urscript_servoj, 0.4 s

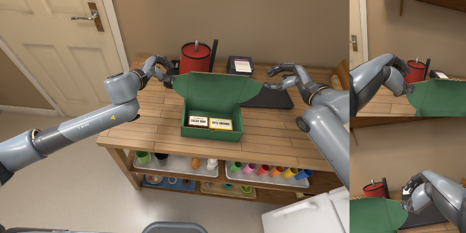R joints -8 51 1 124 32 -32 68, 592 -313 221, 55 58 -60, 83 -43 35, 31, tips 17 23 123, 26 71 124, 6 71 124, -13 40 67. L joints 33 53 -50 115 0 -35 114, 625 36 211, 36 -72 -59, -93 -22 -29, 32, tips 17 -23 124, 26 -71 125, 6 -72 124, -13 -40 66. Torso joints 643. Base. Head 2 52. Camera 125 3 591, 61 2 -79, 3 -100 0
servoj([-0.1395, 0.8859, 0.0176, 2.1570, 0.5654, -0.5579, 1.1953]) # right
rq_move(172) # right
set_thumb([0.017, 0.023, 0.123]) # right
set_index([0.026, 0.071, 0.124]) # right
set_middle([0.006, 0.071, 0.124]) # right
set_ring([-0.013, 0.040, 0.067]) # right
servoj([0.5775, 0.9189, -0.8790, 1.9990, 0.0064, -0.6138, 1.9960]) # left
rq_move(171) # left
set_thumb([0.017, -0.023, 0.124]) # left
set_index([0.026, -0.071, 0.125]) # left
set_middle([0.006, -0.072, 0.124]) # left
set_ring([-0.013, -0.040, 0.066]) # left
set_torso([0.643])
set_base([0.000, 0.000, 0.0000])
set_head([0.0343, 0.9092])

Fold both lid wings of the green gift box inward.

servoj([-0.1202, 0.8648, -0.0527, 2.1217, 0.6152, -0.5175, 1.1787]) # right
rq_move(201) # right
set_thumb([0.018, 0.033, 0.122]) # right
set_index([0.026, 0.066, 0.124]) # right
set_middle([0.006, 0.067, 0.123]) # right
set_ring([-0.013, 0.040, 0.065]) # right
servoj([0.5802, 0.8276, -0.9203, 1.9143, -0.0507, -0.5745, 1.9960]) # left
rq_move(192) # left
set_thumb([0.018, -0.029, 0.123]) # left
set_index([0.026, -0.067, 0.124]) # left
set_middle([0.006, -0.068, 0.124]) # left
set_ring([-0.013, -0.040, 0.065]) # left
set_torso([0.644])
set_base([0.000, 0.000, -0.0001])
